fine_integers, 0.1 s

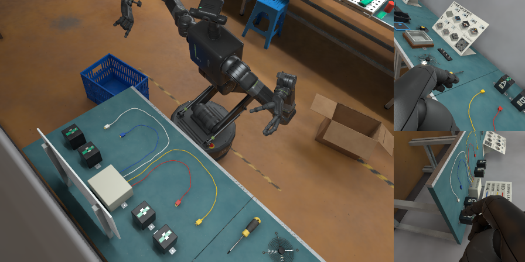R 399 -401 194, 71 0 -71, 0 100 0, 72, tips 15 -12 123, 15 106 124, 6 43 74, -10 40 67, -22 39 60. L 267 527 279, 83 -24 -51, -28 -96 -1, 96, tips 15 12 123, 21 -106 124, 4 -106 125, -13 -107 122, -28 -104 102. Base. Camera 1015 862 1221, -43 -39 -82, -77 62 11
39894,-40145,19406,63,23533,-1,7171,1509,-1228,12299,1526,10558,12374,601,4330,7398,-972,3980,6669,-2163,3926,5967,26666,52675,27948,25958,-3861,14800,9600,1505,1198,12309,2109,-10563,12425,399,-10617,12531,-1254,-10690,12154,-2814,-10436,10223,0,0,0

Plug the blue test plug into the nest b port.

39889,-40240,19394,89,23523,14,7159,1492,-1200,12307,1538,10565,12407,594,4304,7448,-975,3982,6654,-2147,3927,5962,26671,52586,27999,25955,-3880,14801,9600,1505,1196,12310,2110,-10563,12424,399,-10617,12530,-1254,-10691,12154,-2814,-10436,10223,2449,4622,181
